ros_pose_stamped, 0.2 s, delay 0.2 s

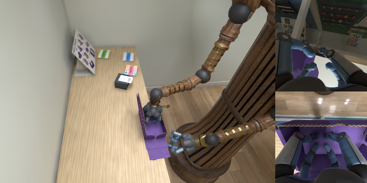R 582 -33 21, 2 0 -100, 69 72 1, 34, tips 0 -26 178, 26 0 178, 0 27 178, -26 0 179. L 489 170 -16, 80 -24 -55, -33 59 -74, 15, tips 0 0 178, 34 0 132, 0 -34 132, -34 0 132. Base. Camera 846 663 1107, -14 -67 -73, -99 16 5
right_pose: {position: {x: 0.5823, y: -0.0332, z: 0.0207}, orientation: {x: 0.374, y: 0.927, z: 0.003, w: 0.008}}
right_gripper: {position: 0.0336}
right_thumb: {thumb_x: 0.0000, thumb_y: -0.0265, thumb_z: 0.1782}
right_index: {index_x: 0.0263, index_y: 0.0000, index_z: 0.1783}
right_middle: {middle_x: -0.0001, middle_y: 0.0268, middle_z: 0.1785}
right_ring: {ring_x: -0.0264, ring_y: 0.0000, ring_z: 0.1788}
left_pose: {position: {x: 0.4889, y: 0.1695, z: -0.0155}, orientation: {x: -0.336, y: 0.814, z: -0.300, w: 0.367}}
left_gripper: {position: 0.0145}
left_thumb: {thumb_x: 0.0000, thumb_y: 0.0001, thumb_z: 0.1785}
left_index: {index_x: 0.0341, index_y: -0.0003, index_z: 0.1321}
left_middle: {middle_x: 0.0000, middle_y: -0.0341, middle_z: 0.1323}
left_ring: {ring_x: -0.0339, ring_y: -0.0002, ring_z: 0.1324}
base: {forward: 0.0000, left: 0.0000, turn_left: 0.000}

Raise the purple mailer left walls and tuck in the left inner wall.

right_pose: {position: {x: 0.5824, y: -0.0335, z: 0.0112}, orientation: {x: 0.374, y: 0.927, z: 0.004, w: 0.010}}
right_gripper: {position: 0.0342}
right_thumb: {thumb_x: 0.0000, thumb_y: -0.0268, thumb_z: 0.1787}
right_index: {index_x: 0.0272, index_y: 0.0001, index_z: 0.1789}
right_middle: {middle_x: -0.0002, middle_y: 0.0271, middle_z: 0.1786}
right_ring: {ring_x: -0.0266, ring_y: 0.0000, ring_z: 0.1789}
left_pose: {position: {x: 0.5150, y: 0.1699, z: -0.0112}, orientation: {x: -0.337, y: 0.815, z: -0.298, w: 0.365}}
left_gripper: {position: 0.0143}
left_index: {index_x: 0.0343, index_y: -0.0003, index_z: 0.1321}
left_middle: {middle_x: 0.0000, middle_y: -0.0342, middle_z: 0.1322}
left_ring: {ring_x: -0.0340, ring_y: -0.0002, ring_z: 0.1323}
base: {forward: 0.0000, left: 0.0001, turn_left: 0.000}
